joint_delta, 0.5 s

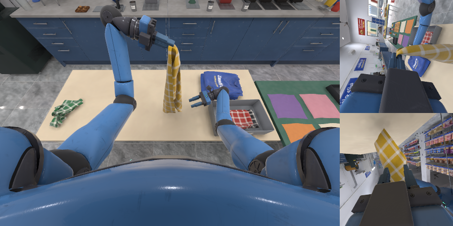R joints 16 31 50 66 -115 72, 539 -156 178, -21 93 -30, -97 -22 0, 40. L joints -1 50 98 88 -110 -121, 544 -3 594, -16 -94 -31, 0 31 -95, 3. Torso joints 756. Base. Head 0 62. Camera 95 0 863, 47 0 -88, 0 -100 0

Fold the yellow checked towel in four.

L500500500500500500501 B500500500
